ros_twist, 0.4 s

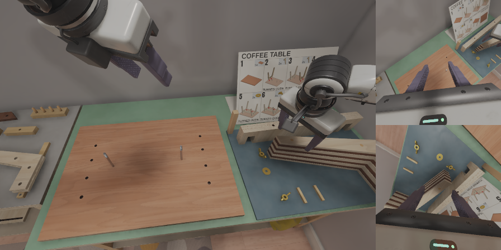R 464 -329 172, 19 -31 -93, 85 53 0, 86. L 449 75 397, 52 -22 -82, -40 -92 0, 62. Base. Head 0 50. Camera 147 -1 596, 65 0 -76, 0 -100 0

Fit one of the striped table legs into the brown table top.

right_twist: {linear: {x: -0.002, y: -0.235, z: -0.004}, angular: {x: 0.02, y: 0.00, z: -0.77}}
right_gripper: {position: 0.086}
left_twist: {linear: {x: 0.000, y: -0.004, z: 0.002}, angular: {x: 0.01, y: -0.02, z: 0.00}}
left_gripper: {position: 0.062}
cmd_vel: {linear: {x: 0.000, y: 0.000}, angular: {z: 0.000}}
head: {pan: 0.00, tilt: 0.00}
